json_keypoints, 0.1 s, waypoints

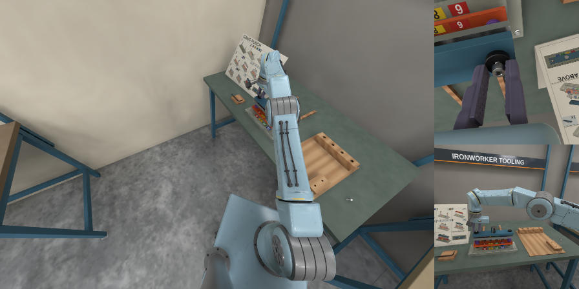R 765 234 149, 11 4 -99, 61 79 10, 20. Camera 6 210 700, 51 20 -84, 36 -93 0
{"arm": {"points": [752.3, 229.3, 268.4, 753.4, 218.1, 147.3, 777.5, 249.4, 151.1]}}

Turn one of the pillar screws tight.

{"arm": {"points": [750.2, 232.7, 268.5, 758.2, 217.4, 148.2, 766.3, 255.5, 150.2]}}
